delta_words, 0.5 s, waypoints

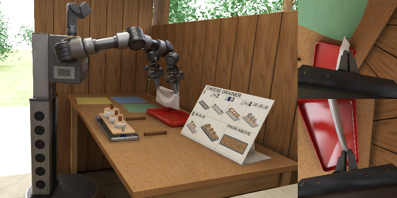R 193 277 1695, 22 97 14, 81 -26 52, 7. L 78 277 1874, 22 97 14, 81 -26 52, 2. Base. Camera 458, 1 19 98, 100 -6 0

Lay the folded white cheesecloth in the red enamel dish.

R left 2 up 1 tipaway 0 close 2 L left 2 up 1 tipaway 0 close 2 B576496434
